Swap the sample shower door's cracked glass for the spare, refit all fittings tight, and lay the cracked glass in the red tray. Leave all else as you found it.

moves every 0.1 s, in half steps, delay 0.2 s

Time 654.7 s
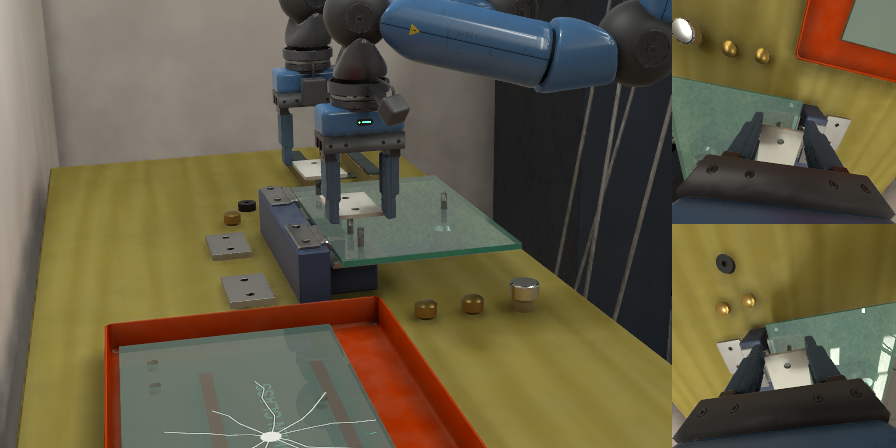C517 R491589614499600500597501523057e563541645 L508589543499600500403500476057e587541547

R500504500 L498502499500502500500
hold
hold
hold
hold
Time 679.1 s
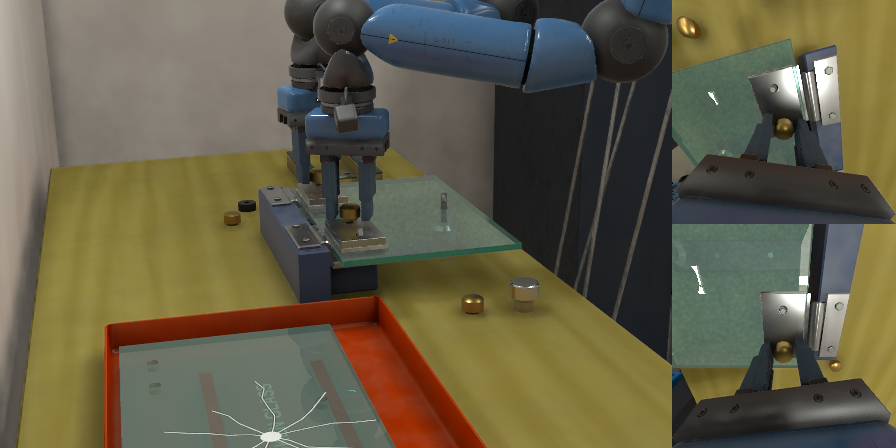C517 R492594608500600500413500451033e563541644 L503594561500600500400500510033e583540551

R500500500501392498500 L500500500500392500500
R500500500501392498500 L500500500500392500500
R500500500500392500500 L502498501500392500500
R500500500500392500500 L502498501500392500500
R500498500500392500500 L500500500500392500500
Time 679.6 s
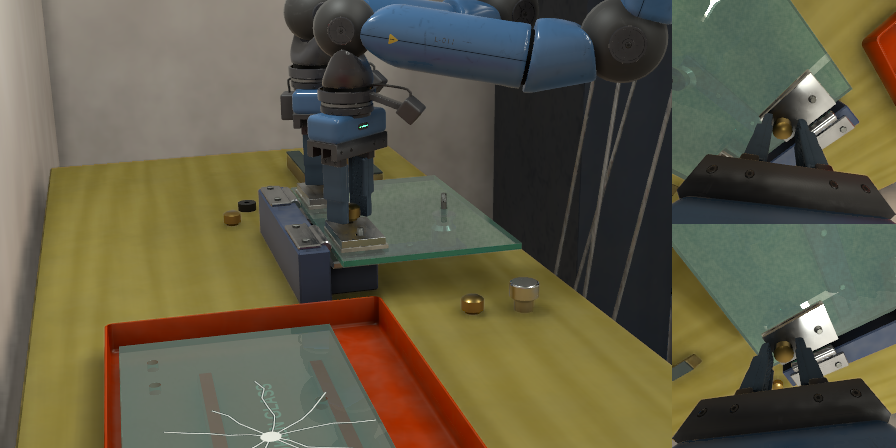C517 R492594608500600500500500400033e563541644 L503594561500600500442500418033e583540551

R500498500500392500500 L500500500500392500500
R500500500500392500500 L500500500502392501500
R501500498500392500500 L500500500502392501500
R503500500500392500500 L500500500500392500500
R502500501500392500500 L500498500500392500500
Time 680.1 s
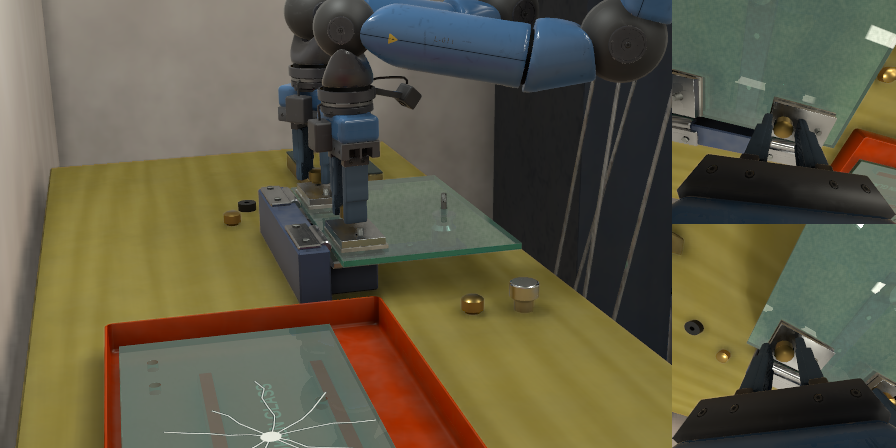C517 R492594608500600500586500450033e563541644 L503594561500600500542500409033e583540551

R500500500500392500500 L500498500500392500500
R500498500500392500500 L500500500500392500500
R500498500500392500500 L500500500500390500500
R500500500500392500500 L502500501500390500500
R500500500500390500500 L502500501500392500500
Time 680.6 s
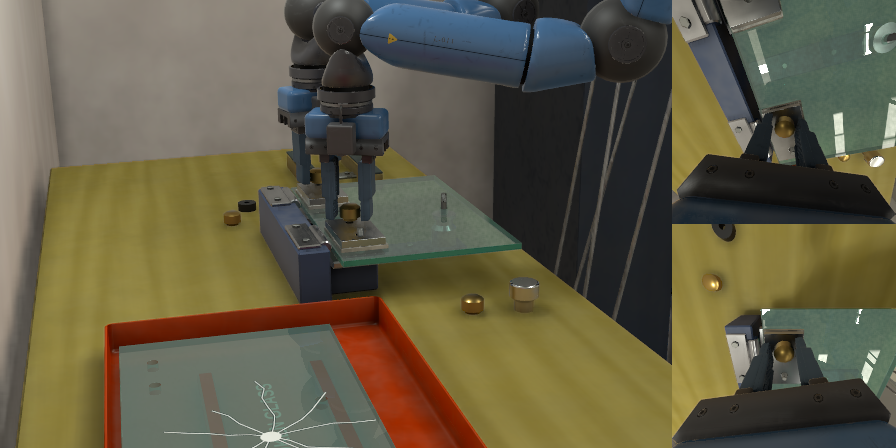C517 R492594608500600500587500549033e563541644 L503594561500600500600500490033e582540551

R500500500500392500500 L501500498502394501500
R500500500500392500500 L500500500502392501500
R500498500500400500480 L500500500500400500480
R500498500500438500500 L500498500500438500500
L500498500500478500500
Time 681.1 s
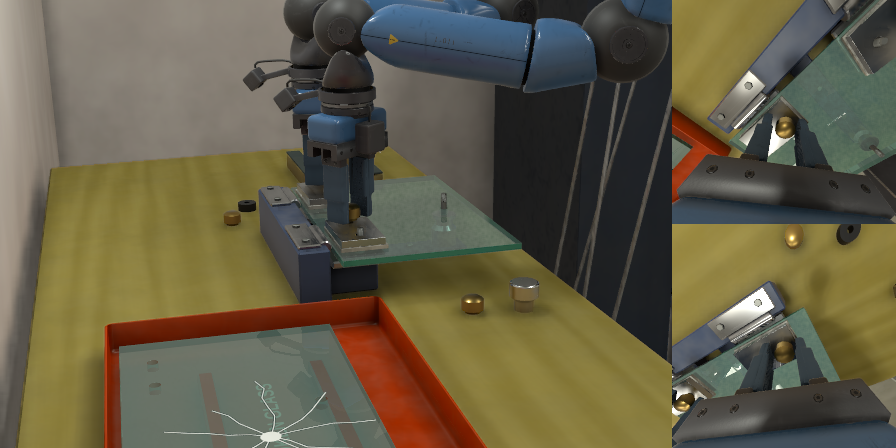C517 R492594608500600500501500600033e563541644 L503594561500600500558500581033e583540551

hold
R500500500500500500500
hold
hold
hold
hold
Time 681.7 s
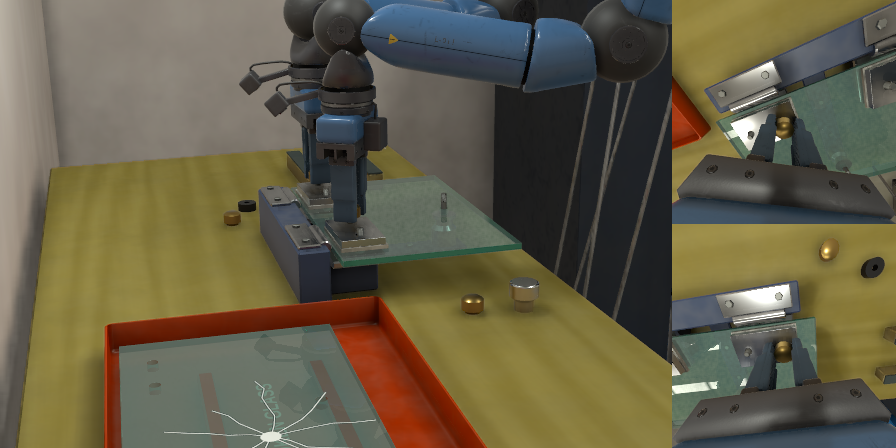C517 R492594608500600500474500596025e563541644 L503594562500600501533499594025e583540551

R500500500500546500500 L500500497499548502500
R500500500500592500500 L500500497499594502500
R500500500500608500500 L500500497498608499500
R500500500500608500500 L500500497497610500500
R500500500500608500500 L500500497499612502500
R501500498502610501500 L500500497500610500500
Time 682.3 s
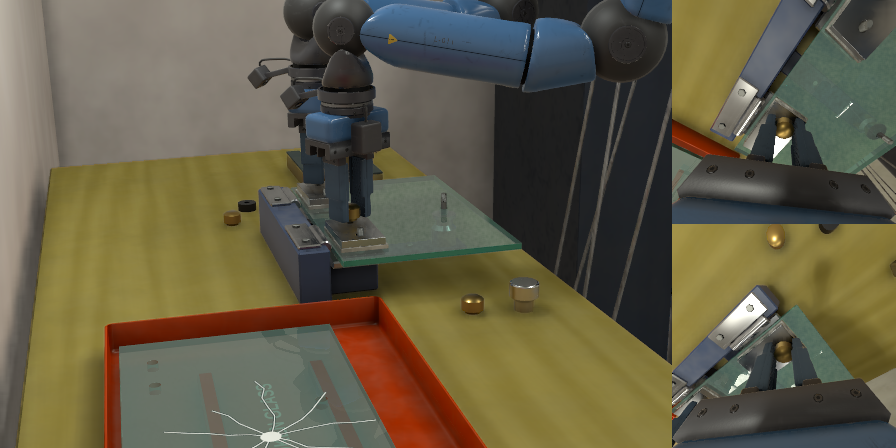C517 R492594608500600500538500592025e563541644 L504594562500600500584500554025e582540551

R501500498502610501500 L500500497500610500500
R501500498500608500500 L500500497499612502500
R501500498500608500500 L500500497499610502500
R500500500500608500500 L500500497500610500500
R500500500500608500500 L500500497500610500500
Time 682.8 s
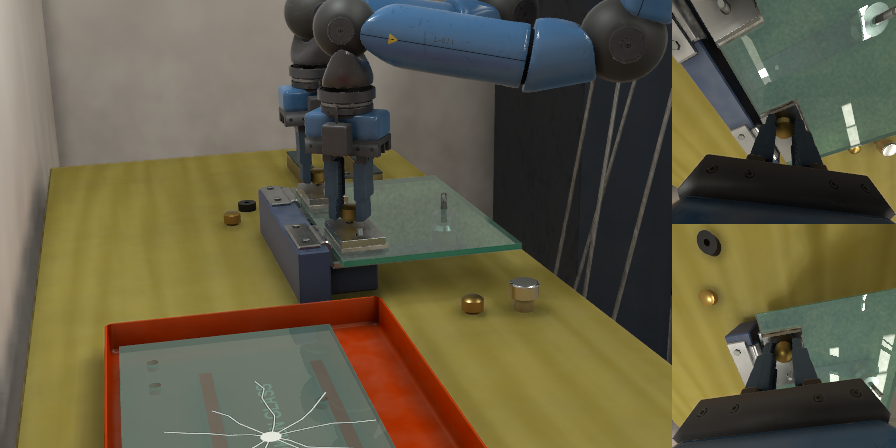C517 R492594608500600500599500513025e563541644 L503594562500600500589500454025e583540551

R498500499500608500500 L500500497500612500500
R498500499500608500500 L500500497500610500500
R498500499500608500500 L500500497500610500500
R498500499500608500500 L500500497500610500500
R498500499500610500500 L500500497500612500500
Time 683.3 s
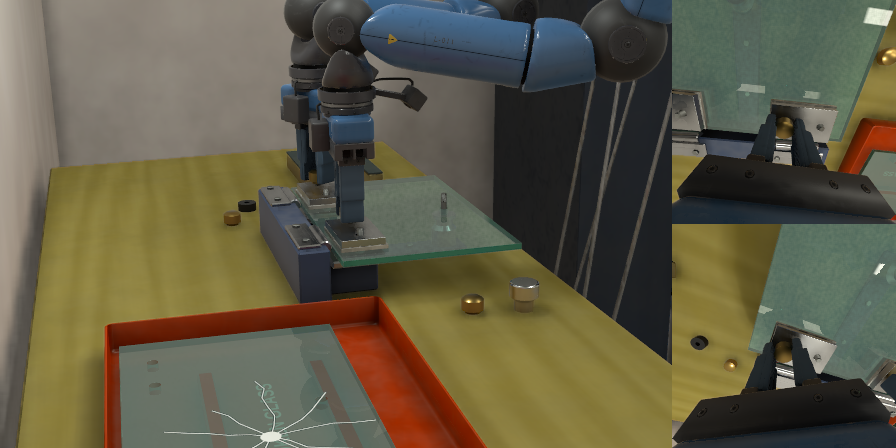C517 R493594608500600500561500421025e563541644 L503594562500600500506500400025e582540551

R498500499500610500500 L500500497500612500500
R500500500500608500500 L500500497500610500500
R500500500500608500500 L500500497500610500500
R500500500500608500500 L500500497500610500500
R500500500500608500500 L500500497500610500500
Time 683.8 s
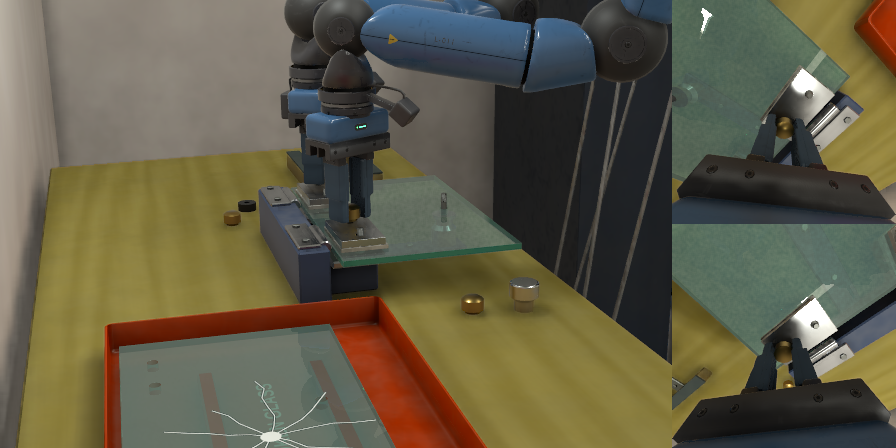C517 R493594608500600500462500408025e563541644 L503594562500600500416500445025e583540551

R500500500500610500500 L500500497500612500500
R500500500501608498500 L500500497500610500500
R500500500501608498500 L500500497500610500500
R500500500500608500500 L500500497500612500500
R500500500500608500500 L500500497500610500500
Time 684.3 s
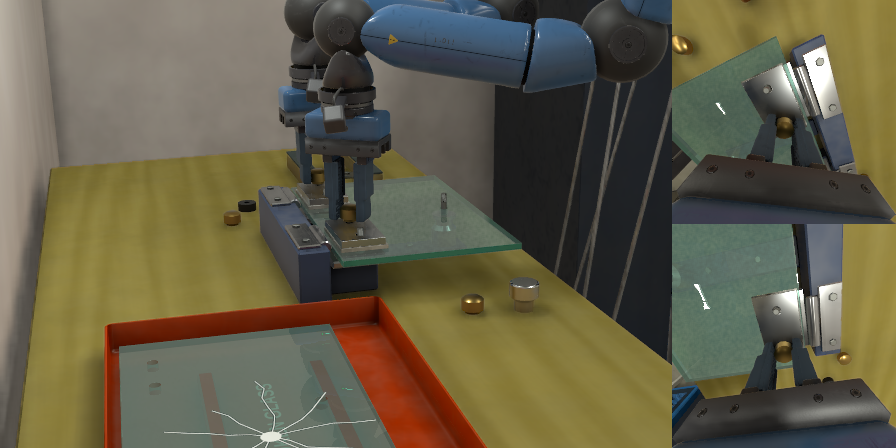C517 R492594608500600500401500487025e563541644 L503594562500600500411500545025e583540551

R500500500501608498500 L500500497500610500500
R500500500501600498510 L500500497500602500510
R500500500500562500508 L500500497500564500508
R500500500500522500500
L500500497500506500500
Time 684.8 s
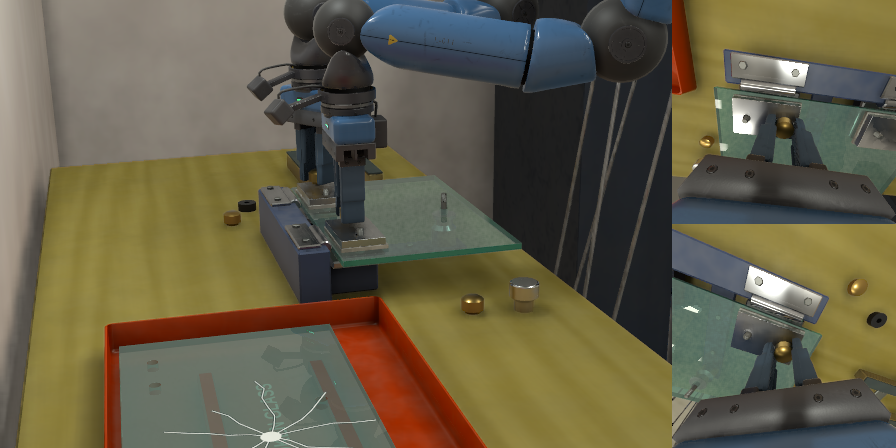C517 R492594608500600500435500576033e563541644 L504594562500600500489500599025e583540551

R501500498500492500500 L498500499500494500500
R500500500500452500500 L500500500500454500500
R500498500500412500500 L502498501500414500500
R500498500500394500500 L502498501500396500500
R500500500500392500500 L500500500500392500500
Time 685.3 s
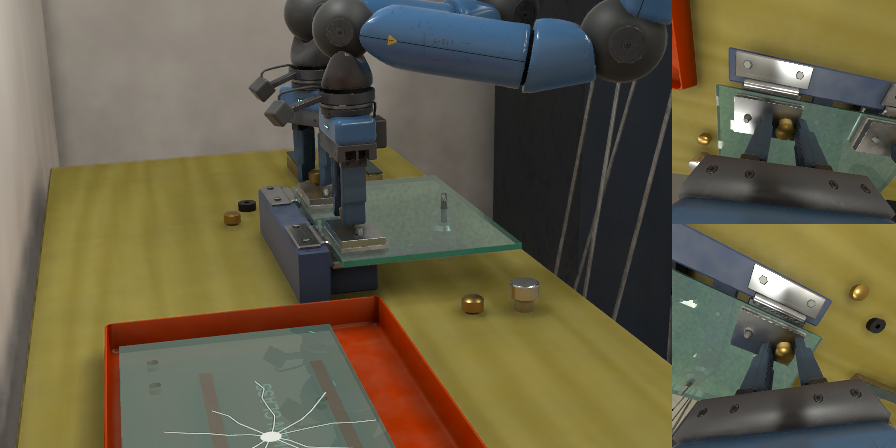C517 R492594608500600500414500550033e563541644 L503594561500600500458500591033e583540551

R500500500500392500500 L500500500500392500500
R500500500500392500500 L500500500500392500500
R500500500500392500500 L500500500500392500500
R502500501500392500500 L500500500500390500500
R502498501500392500500 L500498500500392500500
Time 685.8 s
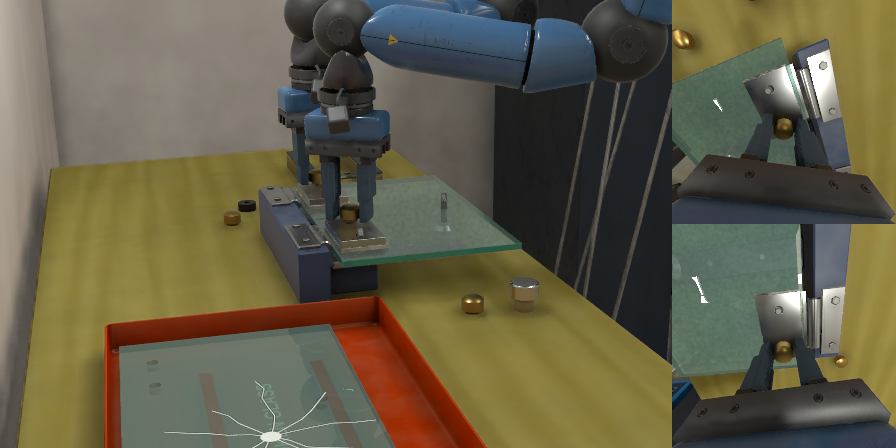C517 R492594608500600500408500460033e563541644 L503594561500600500402500520033e583540551

R500498500500392500500 L502498501500392500500
R501500498500392500500 L502500501500392500500
R501500498500392500500 L500500500500392500500
R500500500501390498500 L500500500500392500500
R500500500501392498500 L500500500500392500500
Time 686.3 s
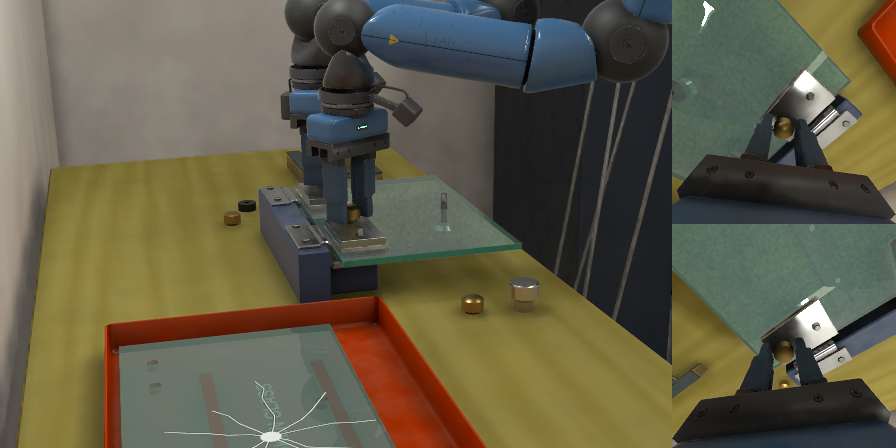C517 R492594608500600500489500401033e564541644 L503594561500600500434500425033e583540551

R500500500500392500500 L500500500501390498500
R500498500500392500500 L500498500500392500500
R500498500500392500500 L500498500500392500500
R500498500500392500500 L501500498500392500500
R500500500500392500500 L501500498500392500500
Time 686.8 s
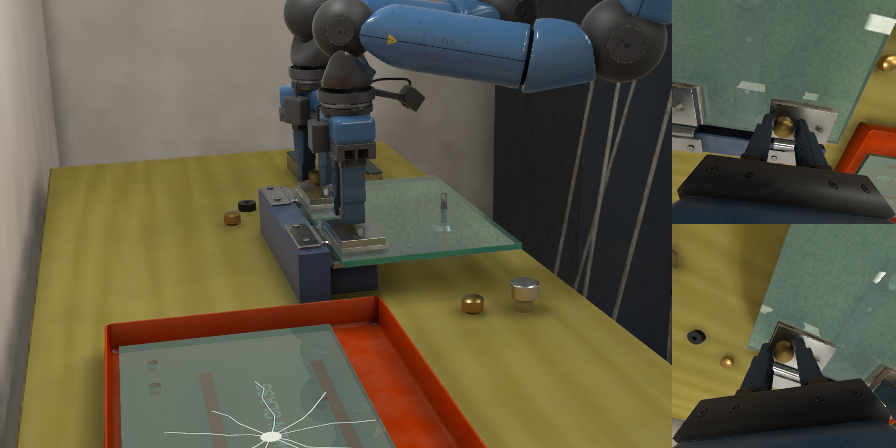C517 R492594608500600500580500441033e563541644 L503594561500600500532500405033e582540551

R500500500500392500500 L500500500500392500500
R500500500500392500500 L500500500502392501500
R500500500500390500500 L500498500502392501500
R502500501500392500500 L502498501500392500500
R502498501500392500500 L500500500500392500500
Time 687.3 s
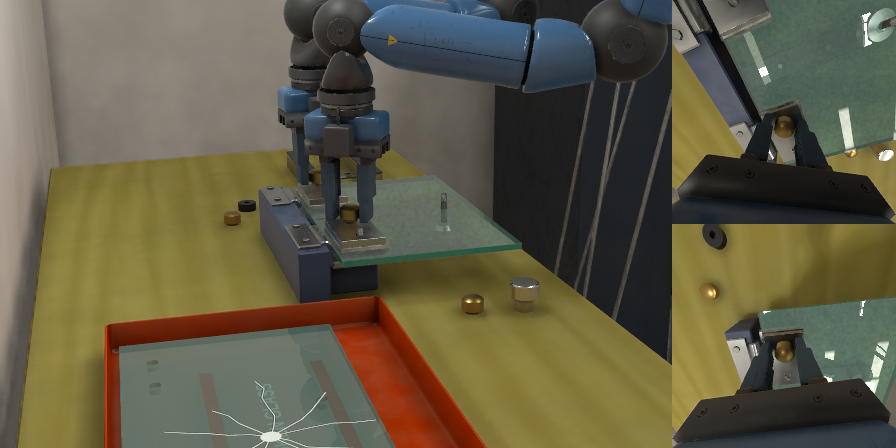C517 R492594608500600500592500540033e563541644 L503595561500600500598500480033e583540551

R500498500500392500500 L500500500500392500500
R500500500500392500500 L500500500500390500500
R500500500500392500500 L500500500500392500500
R500500500500400500480 L500500500500402500480
R500500500500438500500 L500498500500438500500
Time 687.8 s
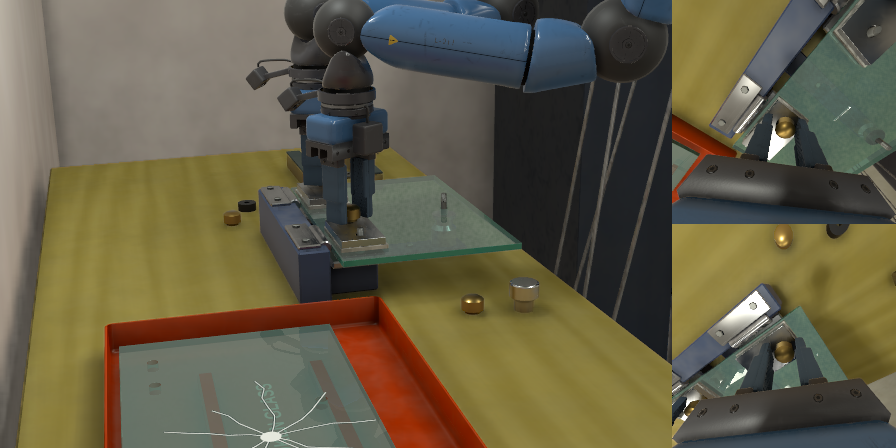C517 R492594608500600500512500599033e563541644 L503594561500600500566500575033e583540551

R500500500500478500500 L502498501500478500500
hold
L500500497
hold
hold
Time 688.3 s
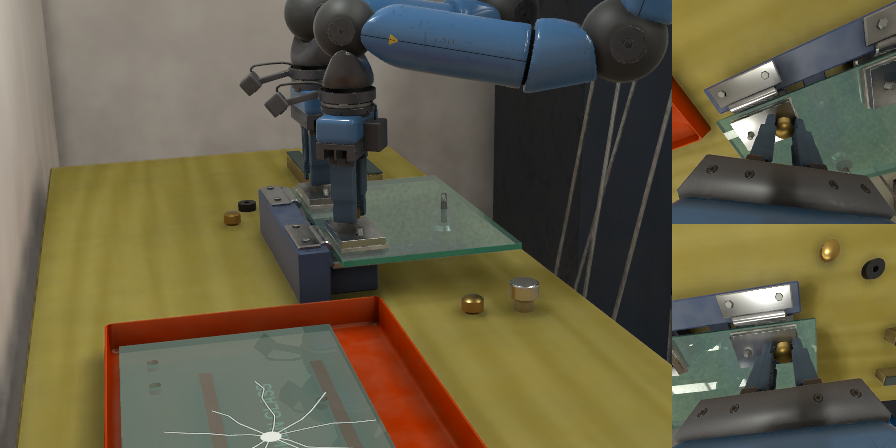C517 R492594608500600500473500596025e563541644 L503594562500600500533500594025e583540551

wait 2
R500498500500548500500 L500500497500548500500
R501498498500594500500 L500500497500594500500
R501498498500606500500 L500500497500608500500
R501498498500608500500 L500500497499610502500
R501498498500608500500 L500500497499610502500
R501498498500608500500 L500500497500610500500
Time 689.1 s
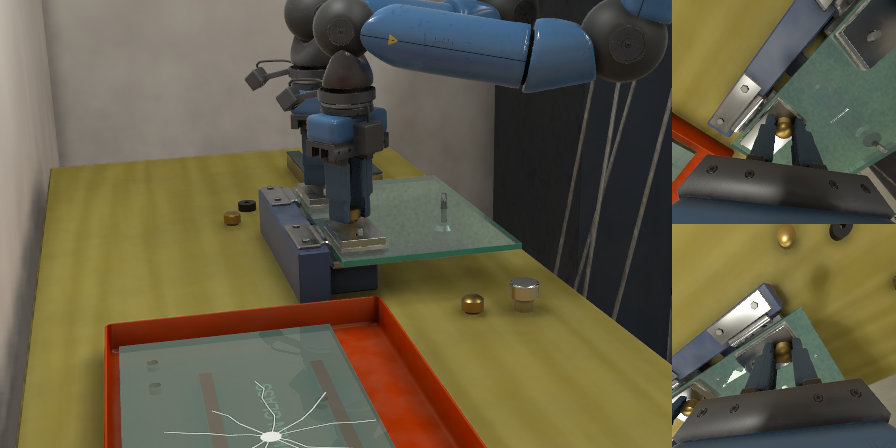C517 R492594608500600500528500596025e563541644 L503594562500600500578500563025e583540551

R501498498500610500500 L500500497500610500500
R501498498500608500500 L500500497499610502500
R501498498500608500500 L500500497499608502500
R500498497500608500500 L500500497500610500500
R500498497500608500500 L500500497500610500500
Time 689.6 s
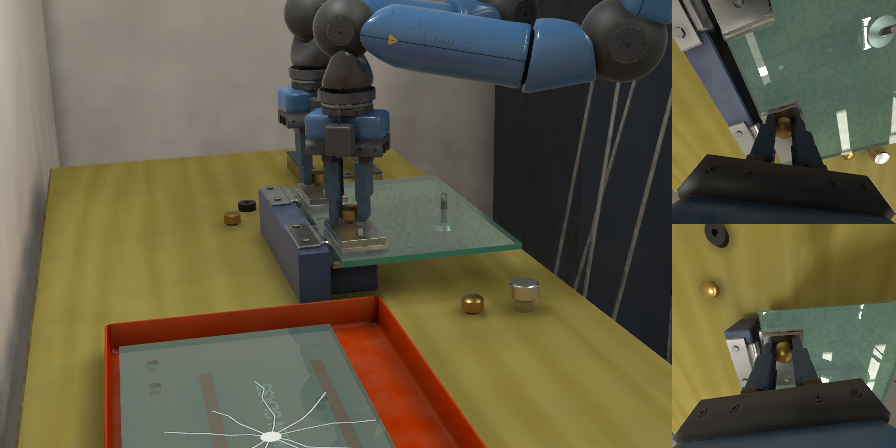C517 R492594608500600500597500523025e563541644 L503594562500600500593500463025e583540551

R500498497500608500500 L500500497500608500500
R500498497500608500500 L500500497500610500500
R498498499500608500500 L500500497500610500500
R498498499500608500500 L500500497500608500500
R498498499500610500500 L500500497500608500500
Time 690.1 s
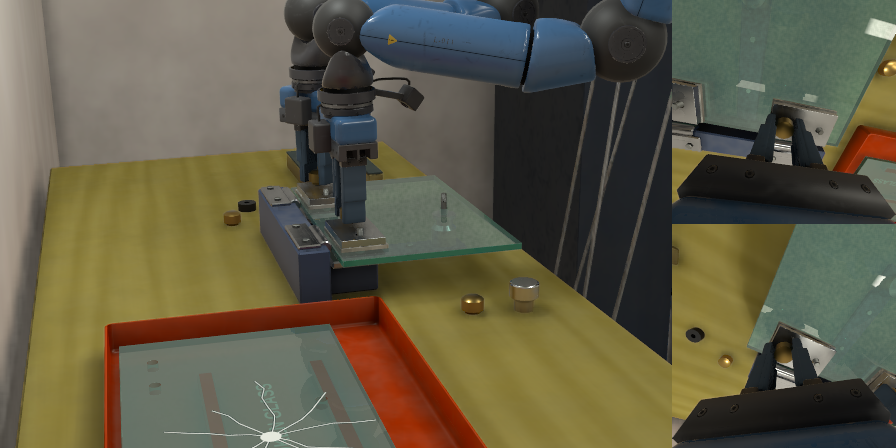C517 R493595608500600500569500427025e563541644 L504594562500600500515500401025e582540551

R498498499500610500500 L500500497500610500500
R498498499500608500500 L500500497500610500500
R498498499500608500500 L500500497500610500500
R498498499500608500500 L500500497500610500500
R498498499500608500500 L500500497500608500500
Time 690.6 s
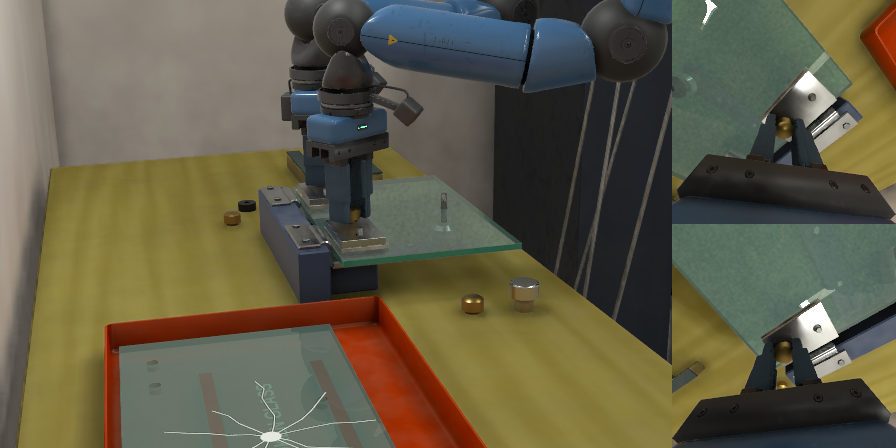C517 R493595608500600500472500404025e563541644 L503595562500600500422500437025e582540551

R500498500500610500500 L500500497500608500500
R500498500500608500500 L500500497500610500500
R500498500501608498500 L500500497500610500500
R500498500501610498500 L500500497500608500500
R500498500500608500500 L500500497500608500500
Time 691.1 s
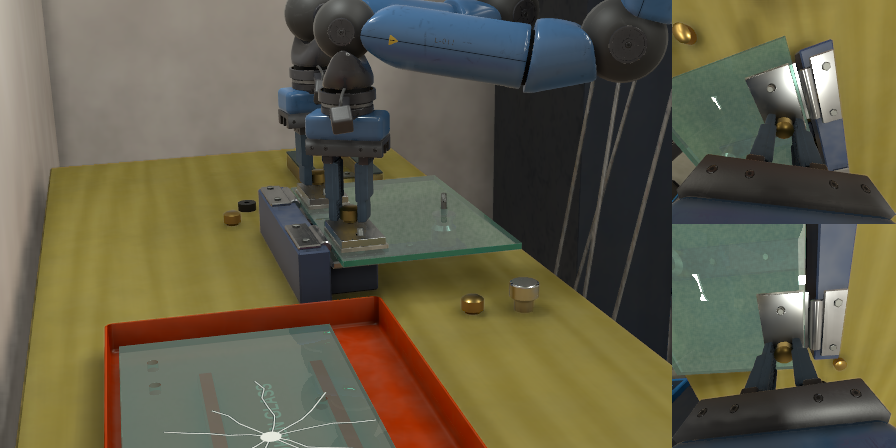C517 R493595608500600500403500476025e564541644 L503595562500600500407500536025e583540551

R500498500500608500500 L500500497500610500500
R500498500501602498510 L500500497500602500510
R500498500501562498508 L500500497500564500508
R500498500500520500500
hold
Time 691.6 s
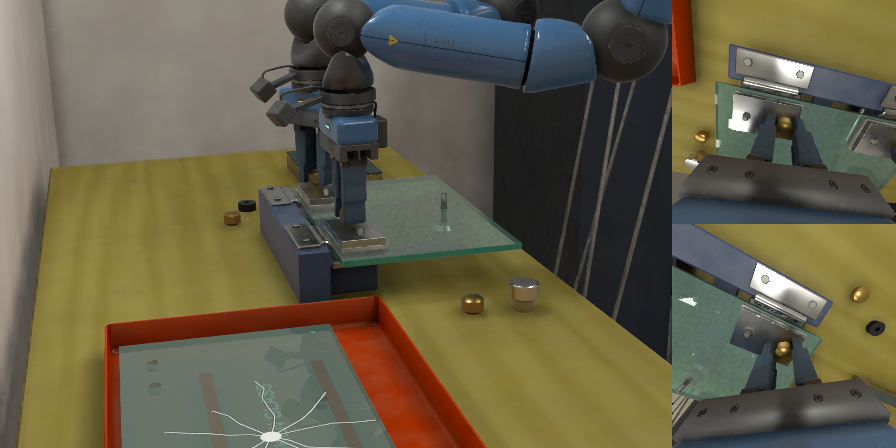C517 R492595608500600500429500571025e563541644 L503595562500600500482500598025e583540551

R500498500500500500500
hold
R502500501500492500500 L500498500500492500500
R502500501500454500500 L500498500500454500500
R500500500500412500500 L500500500500414500500
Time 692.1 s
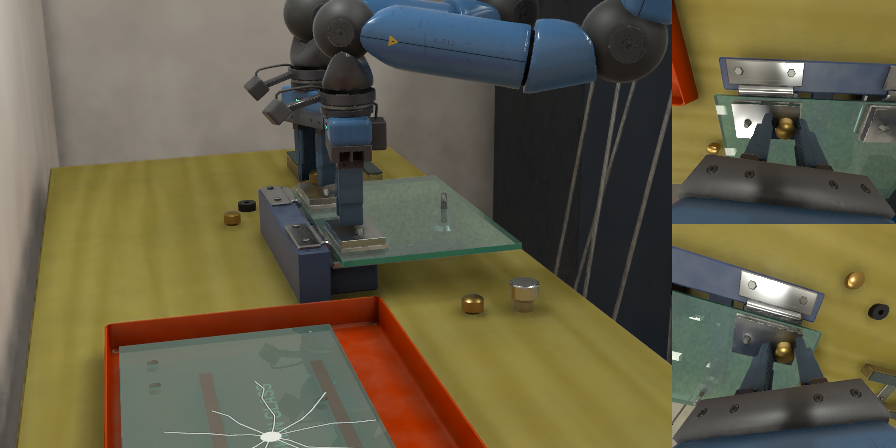C517 R492594608500600500435500576033e563541644 L503595561500600500491500600033e583540551

R501500498500394500500 L502500501500396500500
R501500498500392500500 L502500501500392500500
R500500500500392500500 L500500500500392500500
R500500500500392500500 L500500500500392500500
R500498500500392500500 L500498500500390500500
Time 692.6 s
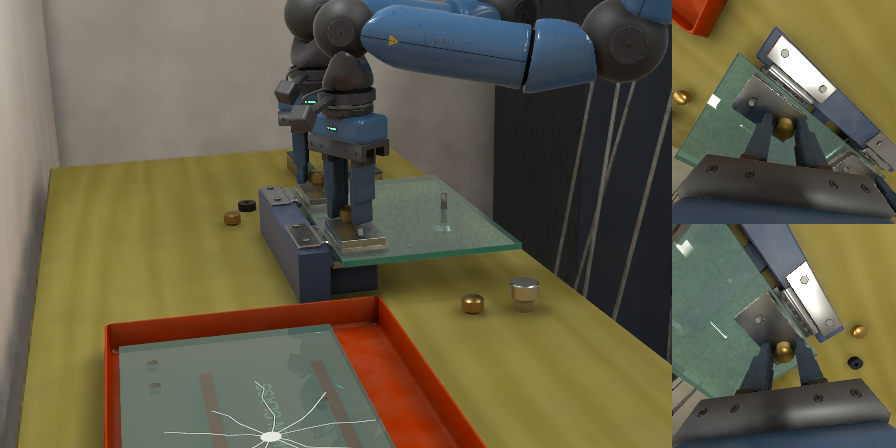C517 R492595608500600500401500511033e563541644 L503595561500600500425500566033e583540551

R502498501500392500500 L500498500500392500500
R502500501500392500500 L500500500500392500500
R500500500500392500500 L500500500500392500500
R500500500500392500500 L500500500500392500500
R500500500500392500500 L500500500500392500500
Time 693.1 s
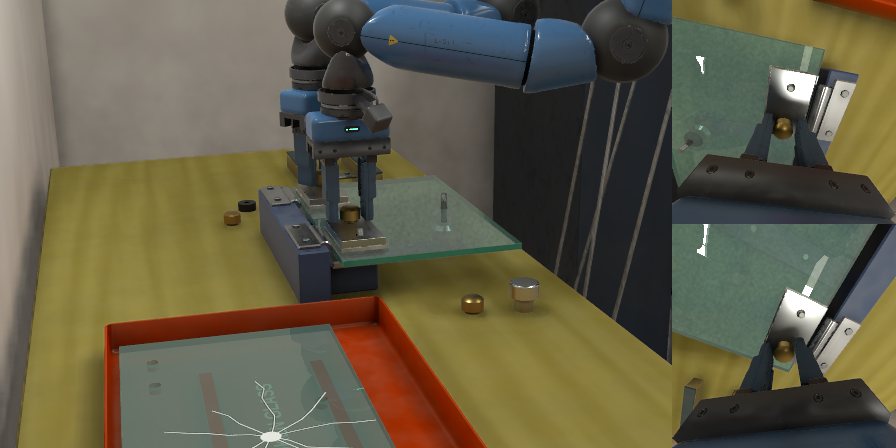C517 R492595608500600500441500419033e564541644 L503595561500600500405500468033e583540551

R500500500501390498500 L500498500500392500500
R500498500501390498500 L502498501500390500500
R500498500500392500500 L500500500500392500500
R500500500500392500500 L500500500500392500500
R500500500500392500500 L500498500502390501500
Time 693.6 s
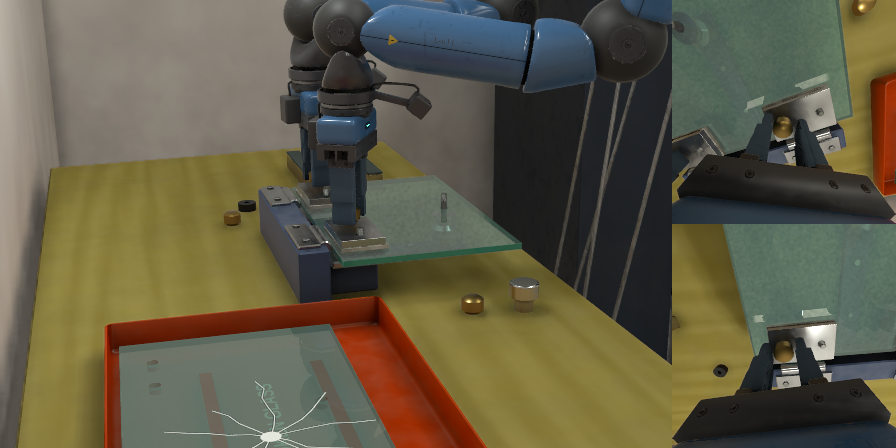C517 R492595608500600500540500409033e563541644 L503595561500600500480500402033e583540551

R500498500500392500500 L500500500502392501500
R500498500500392500500 L501500498500392500500
R502500501500392500500 L500500500500392500500
R500500500500392500500 L502500501500392500500
R500500500500392500500 L502498501500392500500
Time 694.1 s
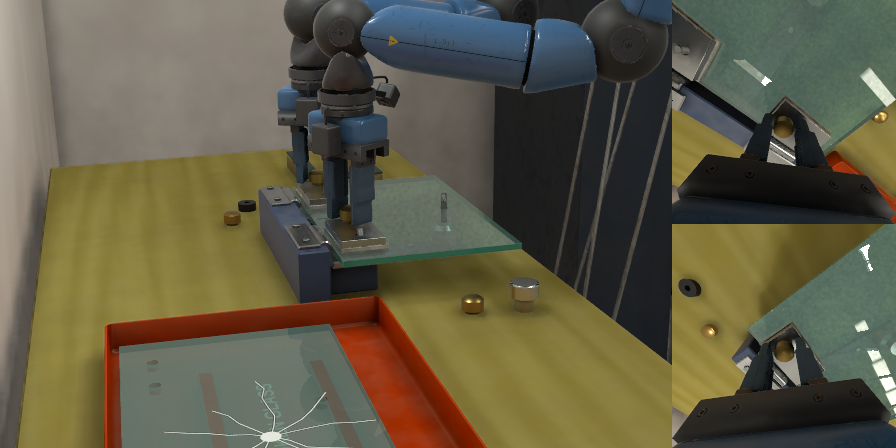C517 R492594608500600500600500499033e563541644 L503595561500600500582500442033e583540551

R501500498500392500500 L500498500500392500500
R501500498500392500500 L500500500500392500500
R500498500500392500500 L500500500500392500500
R500498500500392500500 L500500500502392501500
R500500500500392500500 L500500500502392501500
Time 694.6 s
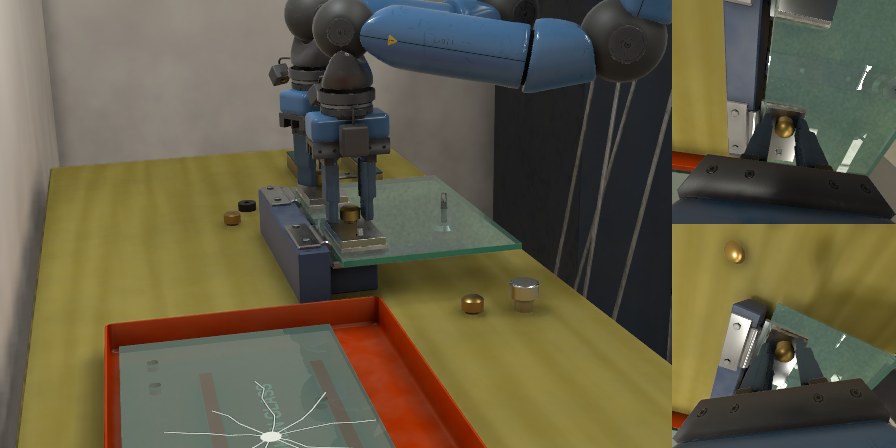C517 R492595608500600500560500580033e563541644 L503595561500600500595500532033e582540551

R502500501500400500480 L500500500500400500480
R502500501500438500500 L500498500500438500500
R500500500500478500500 L502498501500478500500
hold
L500500497
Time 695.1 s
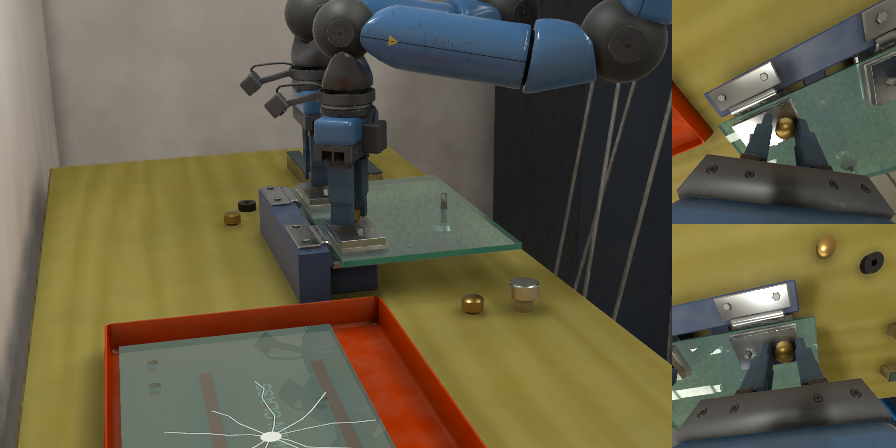C517 R492595608500600500475500597033e563541644 L503595561500600500535500594032e583540551

hold
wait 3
R500498500500546500500 L500500497497546500500
R500498500500592500500 L500500497499594502500
R500498500500606500500 L500500497499608502500
R500498500500610500500 L500500497499610502500
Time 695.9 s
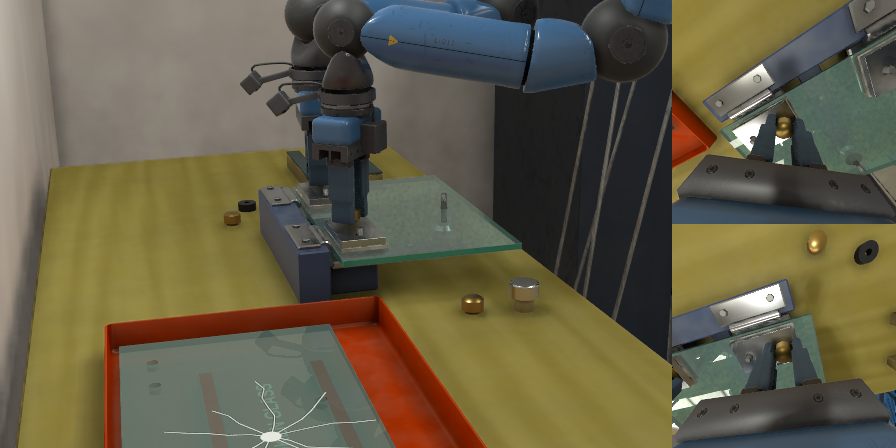C517 R492595608500600500498500600025e563541644 L503595562500600501555499583025e583540551

R500498500500610500500 L500500497499610502500
R500498500500608500500 L500500497499610502500
R500498500500608500500 L500500497499610502500
R500498500500608500500 L500500497499610502500
R500498500500608500500 L500500497499610502500
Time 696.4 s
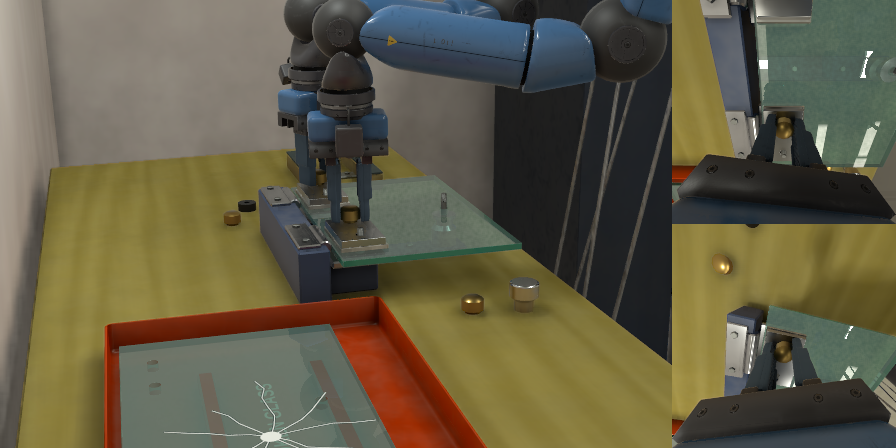C517 R492595608500600500585500552025e563541644 L504595562501600501600499495025e582540551

R500498500500608500500 L500500497499610502500
R500498500500610500500 L500500497500610503500
R500498500502610501500 L500500497500610503500
R500498500502608501500 L500500497502610501500
R500498500500608500500 L500500497500610500500
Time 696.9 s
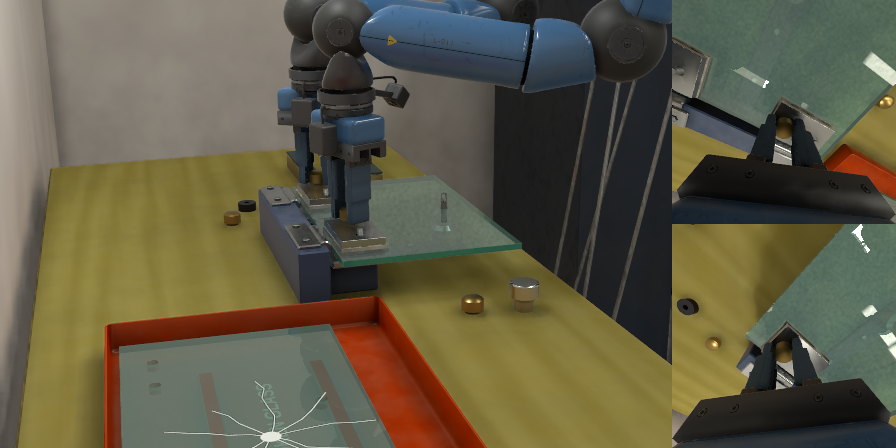C517 R492595608500600500588500452025e563541644 L504595562500600500545500411025e582540551

R500498500500608500500 L500500497500610500500
R500498500502608501500 L500500497500610500500
R500498500502608501500 L500500497500610500500
R500498500500608500500 L500500497500610500500
R500498500500608500500 L500500497500612500500
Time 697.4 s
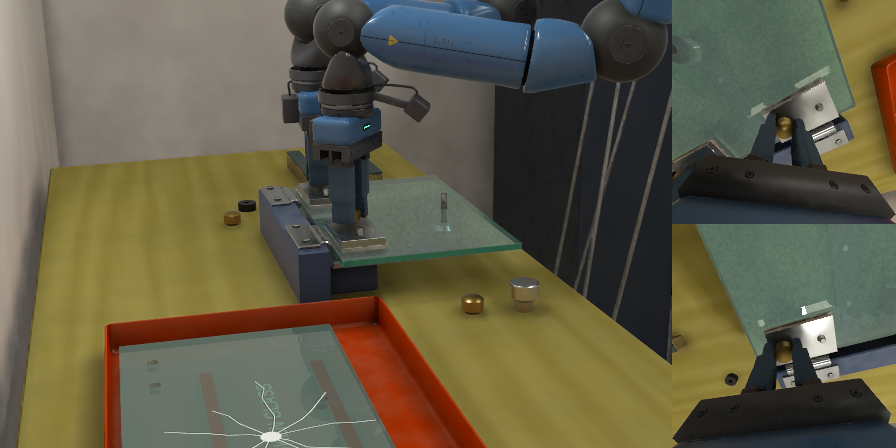C517 R492595608500600500503500400025e563541644 L504595562500600500446500416025e583540551

R500498500500608500500 L500500497500610500500
R500498500500608500500 L500500497500610500500
R500498500500608500500 L500500497500610500500
R500498500500610500500 L500500497500610500500
R500498500500610500500 L500500497500610500500
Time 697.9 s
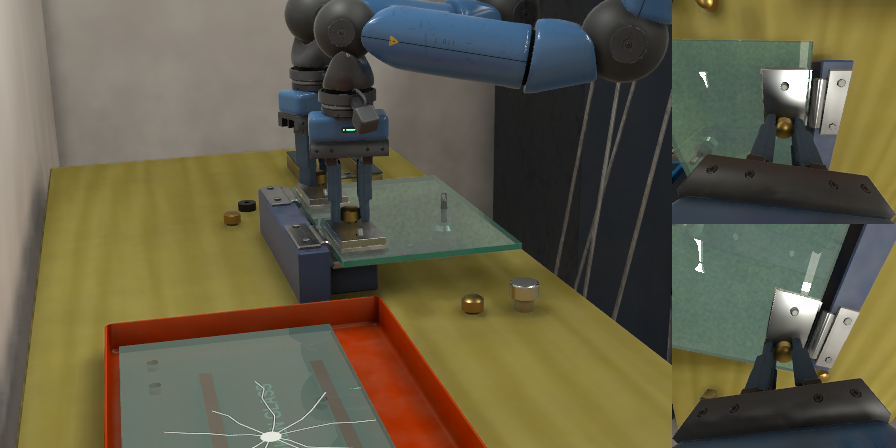C517 R492595608500600500415500447025e564541644 L503595562500600500400500505025e583540551

R500498500500608500500 L500500497500610500500
R500498500500608500500 L500500497500610500500
R500498500500608500500 L500500497500610500500
R500498500500602500510 L500500497500604500510
R500498500500562500508 L500500497500564500508
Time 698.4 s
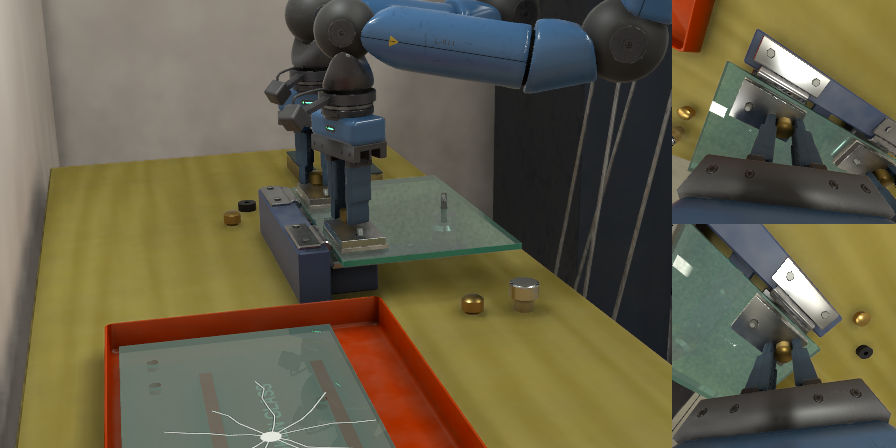C517 R492595608500600500412500547025e564541644 L503595562500600500454500589025e583540551

R500498500500520500500 L500500497500522500500
hold
hold
hold
R501500498500492500500 L500498500500492500500
